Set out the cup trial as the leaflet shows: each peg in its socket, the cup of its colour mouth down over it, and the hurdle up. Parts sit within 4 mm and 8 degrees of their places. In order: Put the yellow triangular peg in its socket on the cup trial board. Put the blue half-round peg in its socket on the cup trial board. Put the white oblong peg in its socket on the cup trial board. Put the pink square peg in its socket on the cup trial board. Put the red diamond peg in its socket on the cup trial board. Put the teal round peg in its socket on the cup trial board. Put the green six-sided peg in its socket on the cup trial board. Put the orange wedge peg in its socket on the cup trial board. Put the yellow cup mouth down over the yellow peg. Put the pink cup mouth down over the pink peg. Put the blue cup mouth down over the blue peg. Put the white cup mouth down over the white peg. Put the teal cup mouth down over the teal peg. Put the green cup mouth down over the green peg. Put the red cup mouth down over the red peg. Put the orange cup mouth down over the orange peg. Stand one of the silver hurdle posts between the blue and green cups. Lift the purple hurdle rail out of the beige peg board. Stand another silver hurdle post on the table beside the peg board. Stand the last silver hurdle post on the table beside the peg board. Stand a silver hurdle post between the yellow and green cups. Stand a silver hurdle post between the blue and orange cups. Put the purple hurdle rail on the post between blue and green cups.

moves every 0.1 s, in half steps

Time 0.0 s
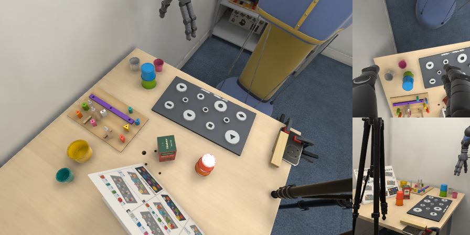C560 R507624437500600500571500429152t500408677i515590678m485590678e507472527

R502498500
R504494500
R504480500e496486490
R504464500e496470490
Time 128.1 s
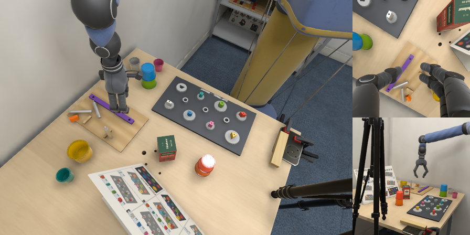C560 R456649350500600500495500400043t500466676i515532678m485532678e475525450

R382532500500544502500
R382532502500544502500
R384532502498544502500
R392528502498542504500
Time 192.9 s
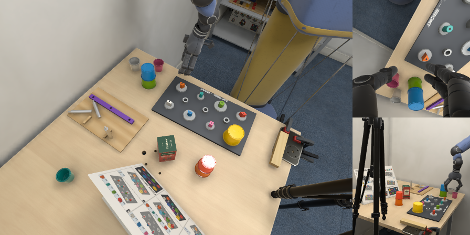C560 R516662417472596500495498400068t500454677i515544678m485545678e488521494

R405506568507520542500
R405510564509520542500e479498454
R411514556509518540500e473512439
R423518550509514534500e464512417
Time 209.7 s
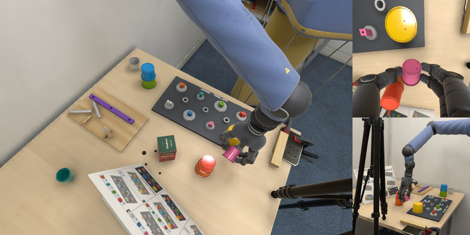C560 R565668311497600496580500440040t500468676i515531678m485531678e491530369

R471484559543494467500
R473486559541494469500
R471486559543494471500
R473486559543492471500e504500490
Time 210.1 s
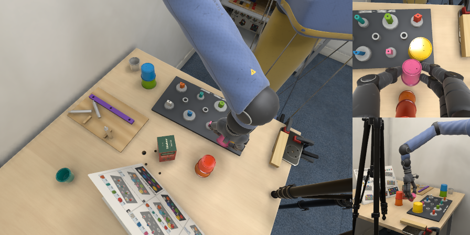C560 R559665325519594527583500444040t500468676i515531678m485531678e486531377

R473486561543492471500
R471488561545494473500e519502458
R473500559546494475500e531510437
R475522556544492475500
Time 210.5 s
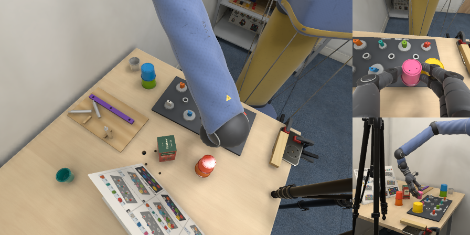C560 R553663339535575557586499448040t500468676i515531678m485531678e490531371

R479542548536494479500
R489556528522496490500
R498554512
R502538506
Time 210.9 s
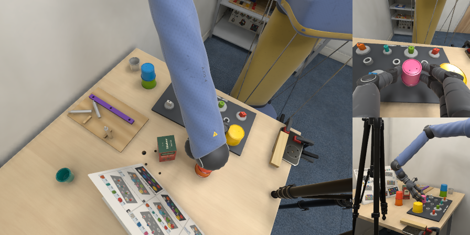C560 R550674346540560570587499451040t500468676i515531678m485531678e497540359

R500522504
R500508502500500500500
hold
hold
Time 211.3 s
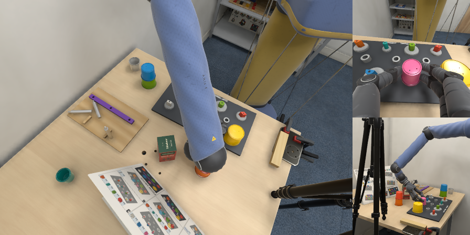C560 R550677346540560570587499451040t500468676i515531678m485531678e498542358

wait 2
R502498502
R502502502
R502508500
R502510500e512506484
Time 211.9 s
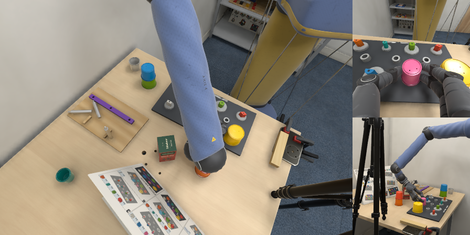C560 R550678346539560570587499451040t500468676i515531678m485531678e498543357

R502508502
R502508502
R502508502
R502508502
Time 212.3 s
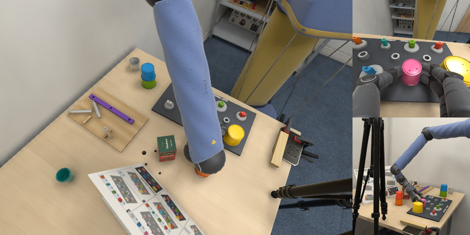C560 R550681346540560570587499451040t500468676i515531678m485531678e499544356

R502508502
R502508502
R502496502
hold
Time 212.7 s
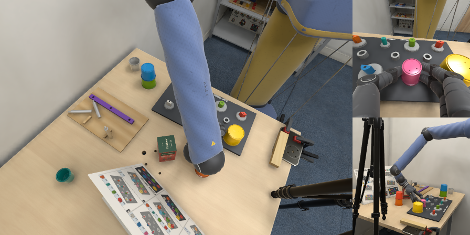C560 R550682346540560570587499451040t500468676i515530678m485531678e500545355

hold
hold
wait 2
R502496502t500508498i500494499m500494499
R502494502t500503499i500498499m500498499
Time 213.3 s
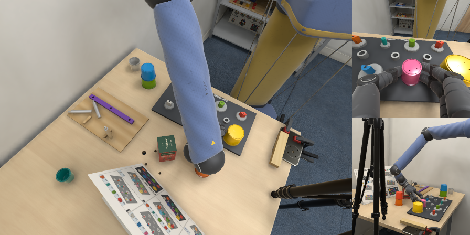C560 R550682346539560570587499451040t500468676i515530678m485531678e499545356

Rt500499500i500501500m500501500
Rt500498500i500502500m500502500
Rt500497500i500503500m500503500
Rt500496500i500504500m500504500
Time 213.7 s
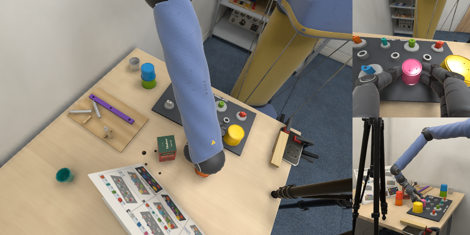C560 R550682346540560570587499451045t500466677i515533678m485533678e499544356

Rt500496500i500504500
hold
hold
Rm500501500
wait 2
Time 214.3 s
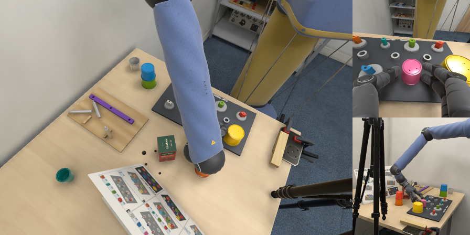C560 R550682346540560570587499451052t500462677i515536678m485537678e499544356

R502482502
R500462502t500496500i500504500m500504500
R496432506500504502500t500488500i500512500m500512500
R492410512496506504500i500512500e463450553
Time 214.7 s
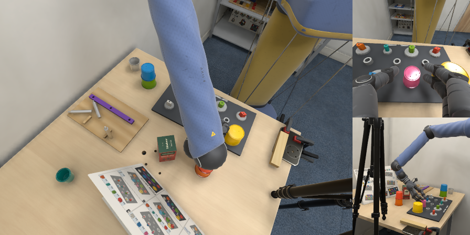C560 R549671347540561569586500450066t500455677i515543678m485543678e496540360

R478424522490512506500e452446579
R469454533486520508500e446464609
R463470539484524512500
R461478539484524514500
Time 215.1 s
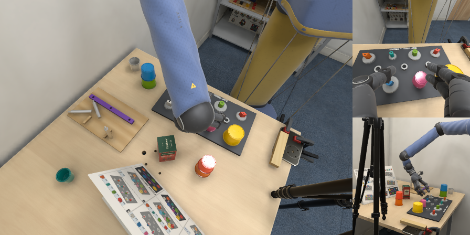C560 R542662353544572554578500437076t500450677i515549678m485548678e483531385

R461482541484524514500
R463484541482526514500
R463486541484526516500
R461486541484526518500
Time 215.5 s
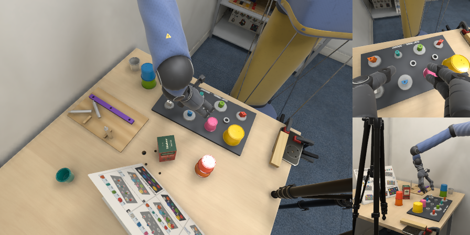C560 R533659361543583536564500423076t500450677i515549678m485548678e475532418

R461486543484526520500
R459486547484528522500
R455486549486530524500
R451484551487534526500
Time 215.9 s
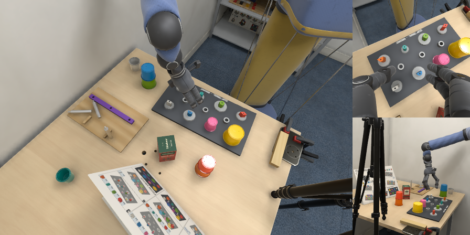C560 R522657371534593517544500410076t500450677i515549678m485548678e475538452

R445482555487536530500
R441482559489538534500e524456614
R441482559491540536500
R427480567493548546500
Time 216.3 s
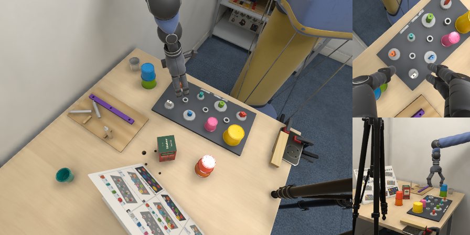C560 R509654382514599503518500402076t500450677i515549678m485548678e481537477

R421474576495550550500e534468601
R437478565499542542500e523488562
R439484557503542540500e513488528
R439486553507540538500e500484504
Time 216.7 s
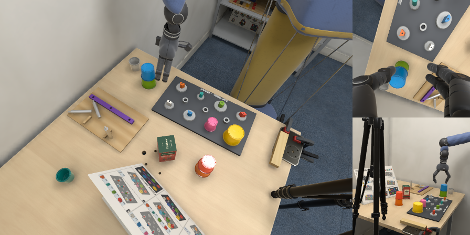C560 R493649397483598503483500401076t500450677i515549678m485548678e487531493

R443488551509538536500e492484484
R455492541511530530500e485486466
R469496531510522522500e481478454
R472500525508520520500e479464444
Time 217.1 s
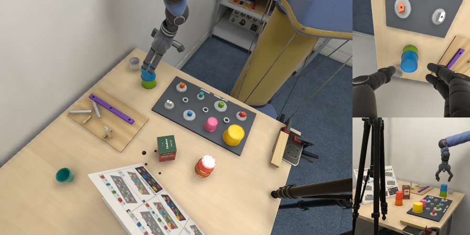C560 R482648406466593514462500408076t500450677i515549678m485548678e485527489

R474510525508520518500e479466440
R476520524510518516500e479480436
R484522518508512512500e483486446
R494516506e489488464
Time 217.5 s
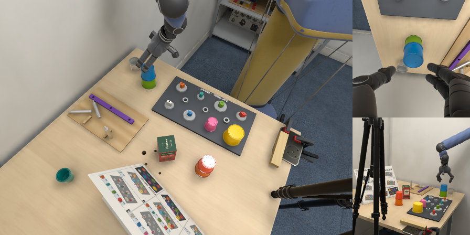C560 R477652410459588523452500412076t500450677i515549678m485548678e481522477

R502508502
hold
R502498502
hold
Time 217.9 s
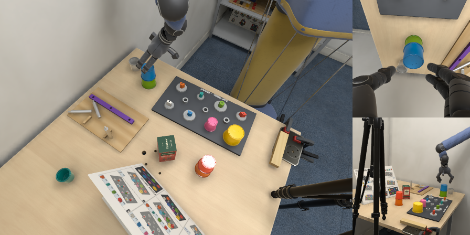C560 R477653410459588523452500412076t500450677i515549678m485548678e480520474

hold
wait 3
R504498500
hold
hold
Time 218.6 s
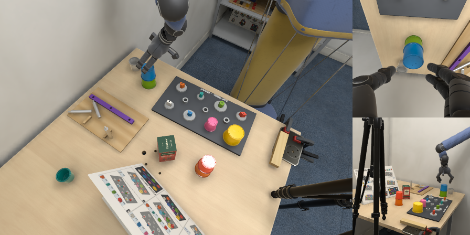C560 R477653410459588523452500412076t500450677i515549678m485548678e480521474

R500508500
R500522498e494494476
R500534498e491488464
R500538498t500504500i500496500m500496500e491494462
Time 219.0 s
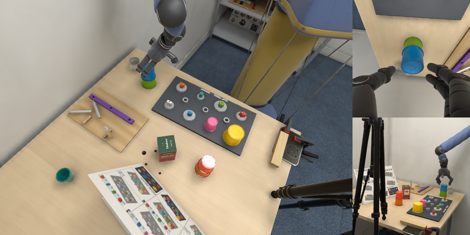C560 R477660409459588523452501412076t500450677i515549678m485548678e479519469

R500536500t500505500i500495500m500495500e493502472
R502528500t500505500i500495500
R502520502t500505500i500495500m500495500
R502510502t500505500i500495500m500495500
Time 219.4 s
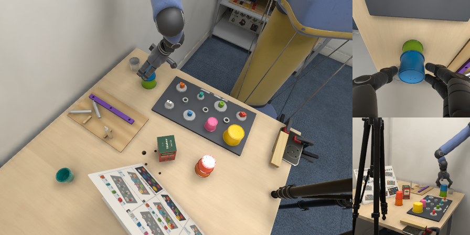C560 R476666409459588523452501412064t500456677i515543678m485543678e478520464

R502504500t500505500i500495500m500495500
Rt500505500i500495500m500495500
Rt500501500i500499500m500495500
Rt500502500i500499500m500499500
Rt500506499i500496500m500497500
Rt500510498i500494499m500495499
R502494502i500493499m500494499
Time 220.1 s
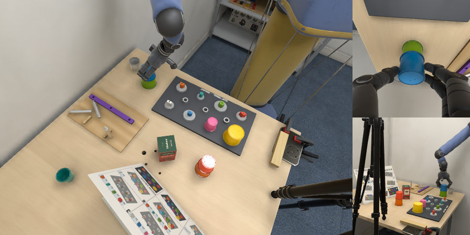C560 R476667409459588523452500412058t500460677i515540678m485539678e478520464

R502486502t500510498i500492499m500492499
R506474498500498500500
R526462479500488500500
R549458461500476502500
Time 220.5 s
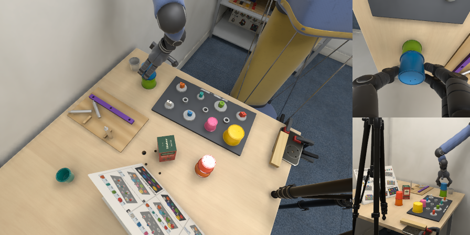C560 R479662407458588521456500410056t500460676i515539678m485539678e478519465

R569472443500462502500
R583490430502454500500
R589500424502452502500
R589504424502452502500
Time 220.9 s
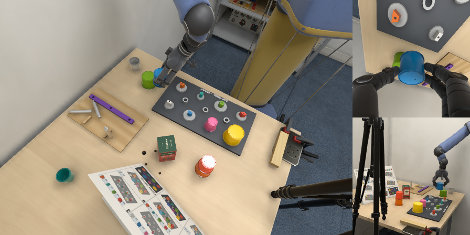C560 R495658392453588507487500401056t500460676i515539678m485539678e475524453

R589506424500450500500
R587506426500450500500
R589506426500450502500
R589510426500452502500
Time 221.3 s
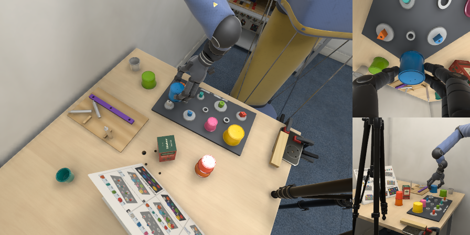C560 R514660374453587489526501403056t500460676i515539678m485539678e474535434

R579524432500456500500
R569536443500462500500
R543542467498478500500
R518546492498492500500
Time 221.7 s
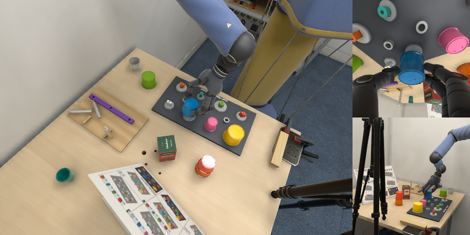C560 R528668362457587477550502414056t500460676i515539678m485539678e476545420

R504536502
R504520504
R504506502
hold
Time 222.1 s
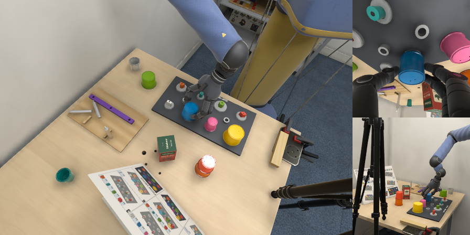C560 R528674361457587476551502414056t500460676i515539678m485539678e476546419

hold
hold
hold
hold
hold
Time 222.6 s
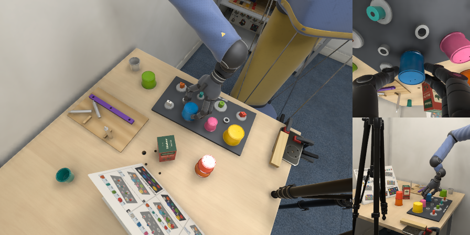C560 R528674362457587476551501414056t500460676i515539678m485539678e476546420

R506496502
hold
hold
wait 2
R504500500500498498500
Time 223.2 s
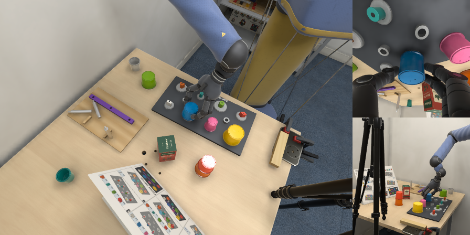C560 R528674362457587476551501414056t500460676i515539678m485539678e476546420

R504504498
R502506500498500500500
R504508502
R504508502
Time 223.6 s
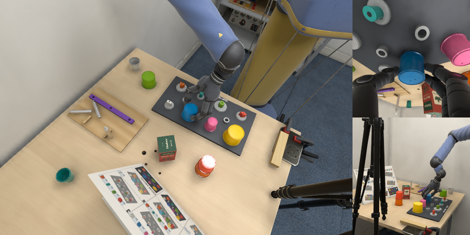C560 R528677361458587475551501414056t500460676i515539678m485539678e476546421

R504506500
R504506502
R504508502e498492502
R504496500e498494510
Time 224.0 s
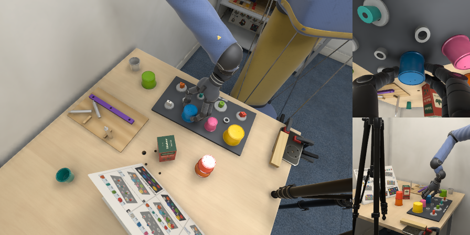C560 R528679361458587475551500414056t500460676i515539678m485539678e476546420

hold
R504496502
hold
hold
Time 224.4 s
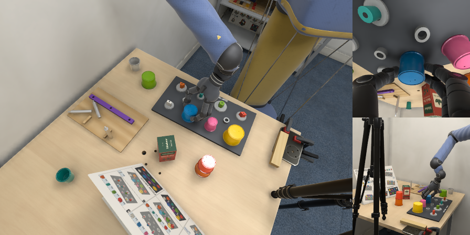C560 R528678361458587475551500414056t500460676i515539678m485538678e476546421

hold
Rt500509499
R504494502t500504499i500497499m500497499
Rt500499500i500501500m500501500
Rt500498500i500502500m500502500
Rt500497500i500503500m500503500
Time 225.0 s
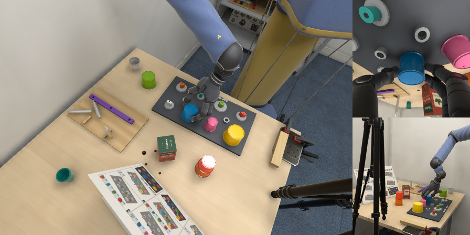C560 R528678361458587475551500414060t500458677i515541678m485540678e476546421

Rt500497500i500504500m500504500
Rt500497500i500504500m500504500
hold
Ri500501500
Rt500499500
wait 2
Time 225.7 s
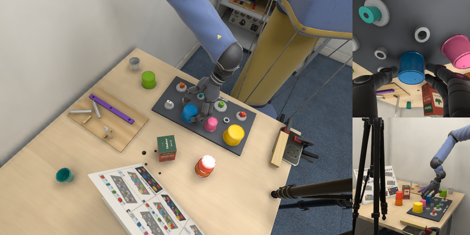C560 R528678361458587475551500414067t500455677i515545678m485544678e476546421

R504482502
R502462502t500497500i500502500m500503500
R496434508500504500500
R488416518500508500500i500502500
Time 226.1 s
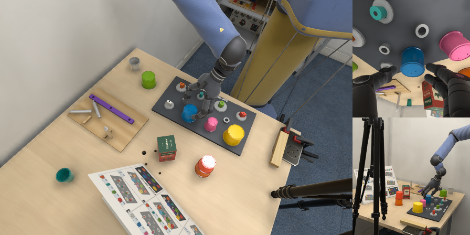C560 R527671362458587475551500414071t500453677i515546678m485546678e475543424

R459432545500520504500
R431464575498532506500
R418486588498536508500
R416496590500536508500
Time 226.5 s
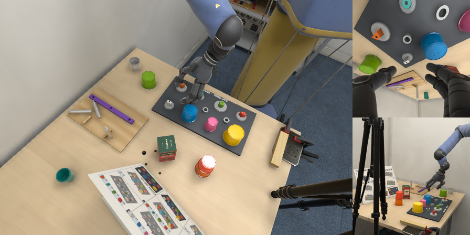C560 R514661376451586483532500405072t500452677i515546678m485547678e474532438

R418498588500536506500e504448578
R418498590498538506500e508448582
R418498590500536508500e511452572
R418498588500536508500e511456562
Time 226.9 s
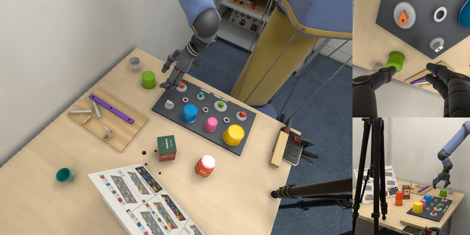C560 R494662396445583497505500400072t500452677i515546678m485547678e476522454

R418498588500536506500
R418498588502536506500
R418498588502536506500
R418500586502536506500e513472542
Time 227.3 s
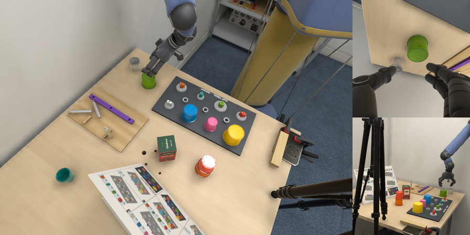C560 R475662416443581514477500403072t500452677i515546678m485547678e478513465

R420506584502534506500e511482534
R427512575502532506500
R447518555502524504500
R467522535502514502500
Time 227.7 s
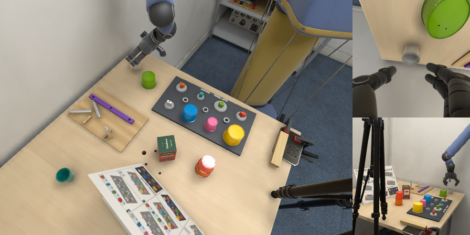C560 R459665433445578528455500411072t500452677i515546678m485547678e480510469

R484522518500508502500
R496514504
R504506500
hold
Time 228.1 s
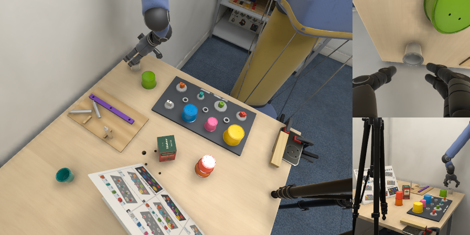C560 R457669435445578530452500412072t500452677i515546678m485547678e479511467

hold
R502496500
hold
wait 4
R500498500
